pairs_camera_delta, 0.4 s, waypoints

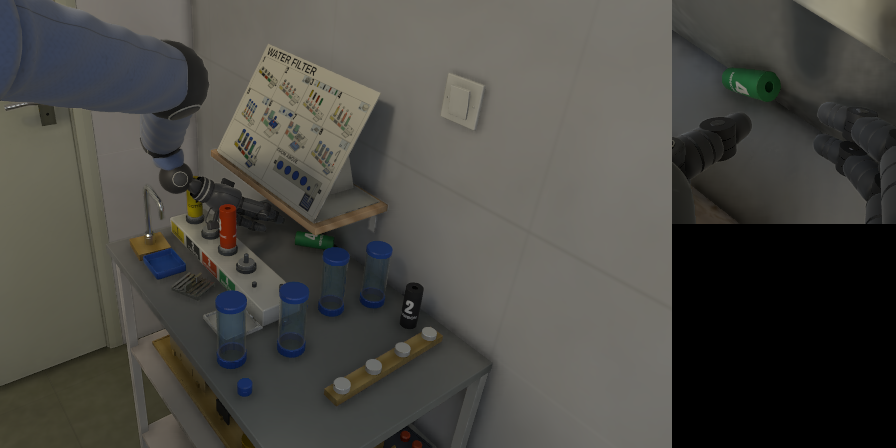R -175 -11 1468, 75 37 54, -61 9 79, 56, tips 0 -40 177, 15 38 178, -15 38 178. Base. Camera 814, 8 -86 -51

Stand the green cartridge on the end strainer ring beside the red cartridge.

position x=+35 y=-6 z=+22 rotation rx=+1.7 ry=+1.0 rz=-7.9 grip=+1 thumb thumb_x=+0 thumb_y=+0 thumb_z=+0 index index_x=+0 index_y=+0 index_z=+0 middle middle_x=+0 middle_y=+0 middle_z=+0 | base forward=+0 left=+0 turn_left=+0.0
